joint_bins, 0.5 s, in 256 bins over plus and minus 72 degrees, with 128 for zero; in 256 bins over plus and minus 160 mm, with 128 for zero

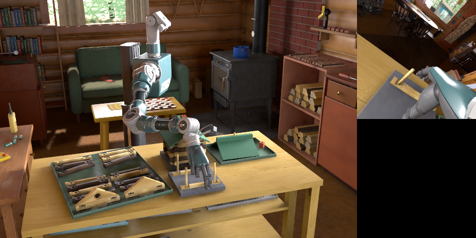R joints 26 63 -4 68 37 -69 37, 524 -667 47, 4 2 -100, 60 -80 0, 96, tips 16 -12 123, 24 106 124, 6 106 126, -10 40 66, -22 39 59. Torso joints 630. Base. Camera 910 -2020 810, -32 89 -34, 94 33 -2

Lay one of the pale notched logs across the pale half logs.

141 133 127 132 130 113 124 166 127 144 129 128 110 129 128 113 128 128 128 128 128 128 128 128 128 128 128
